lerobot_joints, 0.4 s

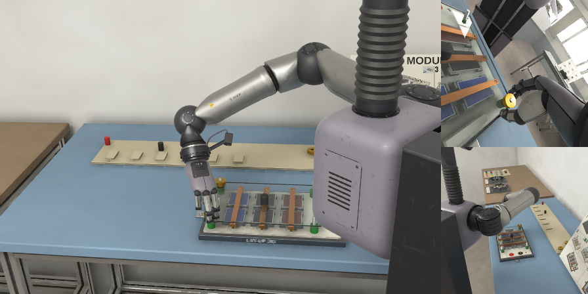R joints 98 16 64 83 142 72 77, 399 55 55, -2 1 -100, -88 48 3, 31, tips 13 17 105, 20 61 106, 6 61 106, -8 35 49. Torso joints 793. Base. Camera -361 642 694, 69 -57 -45, -65 -75 -5
{"j1.pos": 98.1, "j2.pos": 16.5, "j3.pos": 64.5, "j4.pos": 83.5, "j5.pos": 142.0, "j6.pos": 71.9, "j7.pos": 77.3, "grip.pos": 39, "thumb_x.pos": 12.6, "thumb_y.pos": 16.9, "thumb_z.pos": 104.6, "index_x.pos": 20.5, "index_y.pos": 61.0, "index_z.pos": 105.7, "middle_x.pos": 5.6, "middle_y.pos": 60.8, "middle_z.pos": 105.6, "ring_x.pos": -8.3, "ring_y.pos": 35.0, "ring_z.pos": 48.9, "t1.pos": 793.0, "forward.pos": 0.0, "left.pos": 0.0, "turn_left.pos": 0.0}

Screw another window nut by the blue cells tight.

{"j1.pos": 96.8, "j2.pos": -2.2, "j3.pos": 64.8, "j4.pos": 70.4, "j5.pos": 127.4, "j6.pos": 101.7, "j7.pos": 33.0, "grip.pos": 40, "thumb_x.pos": 12.8, "thumb_y.pos": 17.4, "thumb_z.pos": 104.5, "index_x.pos": 19.4, "index_y.pos": 61.6, "index_z.pos": 105.7, "middle_x.pos": 5.5, "middle_y.pos": 61.2, "middle_z.pos": 105.6, "ring_x.pos": -8.3, "ring_y.pos": 33.5, "ring_z.pos": 54.4, "t1.pos": 793.0, "forward.pos": -0.2, "left.pos": -0.1, "turn_left.pos": 0.0}
